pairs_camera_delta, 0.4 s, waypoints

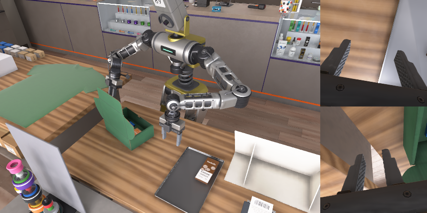R -294 -60 1397, -21 91 37, 69 41 -61, 27. L 53 158 1093, -1 84 54, 80 33 -50, 70. Base. Camera 892, -4 -81 -58

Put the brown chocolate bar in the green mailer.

R: position x=+0 y=+0 z=+0 | L: position x=+134 y=+48 z=-35 rotation rx=+2.0 ry=-1.1 rz=-3.4 grip=+4 | base forward=+0 left=+0 turn_left=+0.0
